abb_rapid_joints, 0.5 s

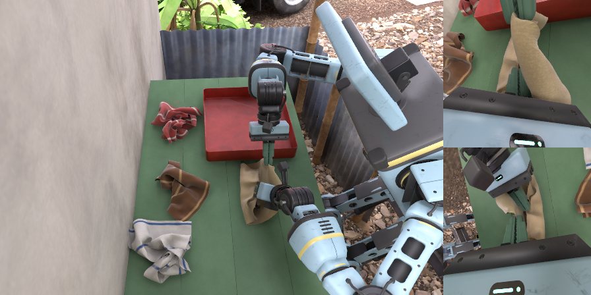R joints 125 25 -74 108 -82 78 -5, 457 21 133, 0 45 -89, 100 0 0, 2. L joints 112 51 -85 128 68 -44 -19, 481 61 42, 33 -68 -66, -89 1 -46, 2. Torso joints 288. Base. Camera 642 735 974, -4 -68 -73, -100 6 0
T_ROB_R: MoveAbsJ [125.4,24.6,-74.2,108.2,-81.8,78.4,-5.5], vmax, fine, tool0;
T_ROB_R: g_MoveTo 1.7;
T_ROB_L: MoveAbsJ [112.5,51.2,-85.0,127.8,68.0,-43.6,-19.3], vmax, fine, tool0;
T_ROB_L: g_MoveTo 1.7;
Set_torso [288.1];
Set_base [0.0,0.0,0.0];

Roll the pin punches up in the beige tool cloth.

T_ROB_R: MoveAbsJ [126.4,23.1,-74.6,100.3,-80.1,79.2,-11.8], vmax, fine, tool0;
T_ROB_R: g_MoveTo 0.0;
T_ROB_L: MoveAbsJ [114.4,49.3,-84.4,121.9,81.9,-45.9,-25.1], vmax, fine, tool0;
T_ROB_L: g_MoveTo 0.6;
Set_base [0.1,0.0,0.0];
